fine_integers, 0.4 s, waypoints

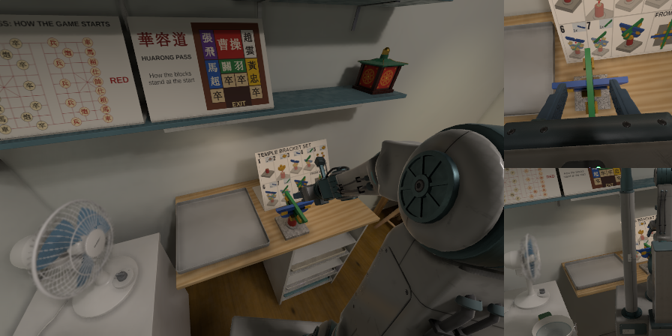R 514 -12 252, 60 24 -77, 37 -93 0, 60. Base. Camera 10 155 746, 80 5 -60, 6 -100 0
51356,-1172,25218,-27858,-5298,-10136,5989,0,0,0

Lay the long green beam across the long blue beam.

done
